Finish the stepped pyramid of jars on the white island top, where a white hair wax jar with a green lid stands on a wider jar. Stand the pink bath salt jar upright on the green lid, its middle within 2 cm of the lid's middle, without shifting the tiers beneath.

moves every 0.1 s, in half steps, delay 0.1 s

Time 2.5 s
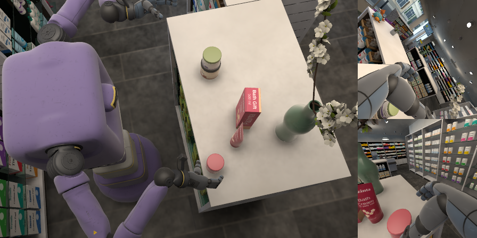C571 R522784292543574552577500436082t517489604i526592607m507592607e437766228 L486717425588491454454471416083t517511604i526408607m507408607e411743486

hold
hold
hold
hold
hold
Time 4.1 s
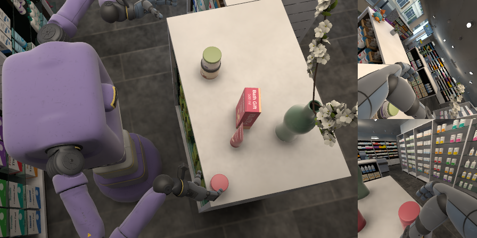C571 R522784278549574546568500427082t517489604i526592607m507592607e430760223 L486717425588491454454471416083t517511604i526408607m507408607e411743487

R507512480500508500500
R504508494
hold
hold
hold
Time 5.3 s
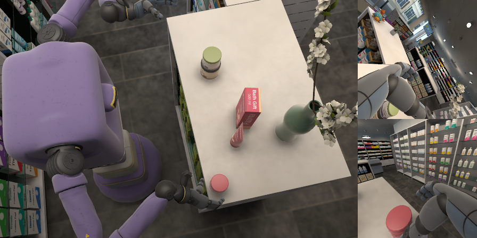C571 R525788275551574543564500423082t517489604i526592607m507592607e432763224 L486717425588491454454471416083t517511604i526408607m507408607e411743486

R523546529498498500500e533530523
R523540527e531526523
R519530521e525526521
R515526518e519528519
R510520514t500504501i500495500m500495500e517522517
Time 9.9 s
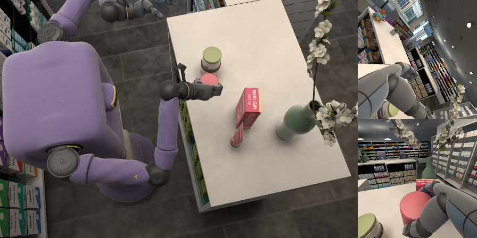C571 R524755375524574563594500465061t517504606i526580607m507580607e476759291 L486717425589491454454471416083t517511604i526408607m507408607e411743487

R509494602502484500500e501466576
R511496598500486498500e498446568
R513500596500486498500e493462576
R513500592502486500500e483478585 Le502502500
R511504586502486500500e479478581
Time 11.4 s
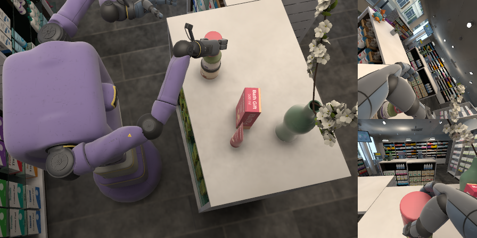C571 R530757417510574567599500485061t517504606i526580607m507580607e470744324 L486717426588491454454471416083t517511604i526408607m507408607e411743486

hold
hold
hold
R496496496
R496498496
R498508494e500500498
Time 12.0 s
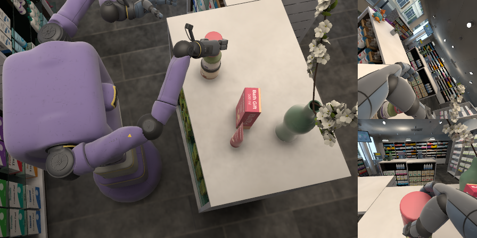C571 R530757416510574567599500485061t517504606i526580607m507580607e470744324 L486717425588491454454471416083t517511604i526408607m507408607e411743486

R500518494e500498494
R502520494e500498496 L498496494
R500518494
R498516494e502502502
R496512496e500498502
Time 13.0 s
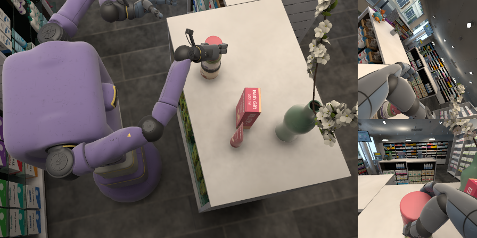C571 R531764416511574566599499485061t517504606i526580607m507580607e471744322 L486717425588491454454471416083t517511604i526408607m507408607e411743486

hold
Rt499516500i500488500m500493500
Rt500499500i500499500m500499500
R496494496t500498500i500502500m500502500
R494494496t500497500i500504500m500505500
R492494494t500490499i500511500m500510500
R492492490t500487498m500511500
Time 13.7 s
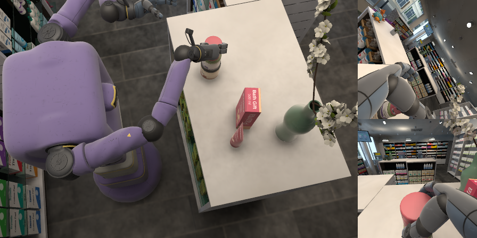C571 R530764416511574566599499485072t517498606i526585607m507585607e471743322 L486717425588491454454471416083t517511604i526408607m507408607e411743486

R491484482t500490498
R493474476t500496499m500503500e503480478
R493468470e505470476
R493462464e505472470
R492452454t500501500e507474462
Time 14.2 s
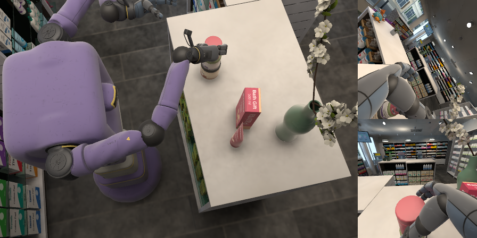C571 R529757410511574567599499485082t517488604i526592607m507592607e472738315 L486717425588491454454471416083t517511604i526408607m507408607e411743486

R490442444e506472454
R488434440
R488436440
R490448452
R493462466
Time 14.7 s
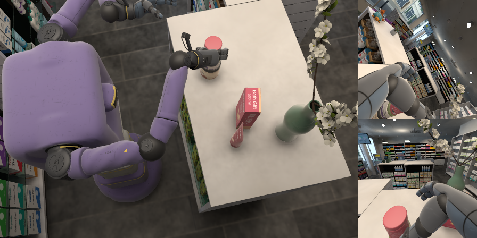C571 R527742396511574567599499485082t517489604i526592607m507592607e473730302 L486717425588491454454471416083t517511604i526408607m507408607e411743486

R495480482
hold
hold
hold
hold
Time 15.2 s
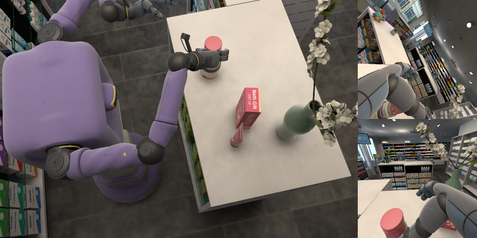C571 R526739394511574566599499485082t517489604i526592607m507592607e473729300 L486717425588491454454471416083t517511604i526408607m507408607e411743486

hold
hold
hold
hold
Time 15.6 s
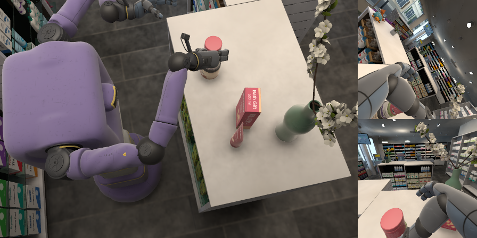C571 R526739394511574566599499485082t517489604i526592607m507592607e473729300 L486717425588491454454471416083t517511604i526408607m507408607e411743486

hold
hold
hold
hold
hold
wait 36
done
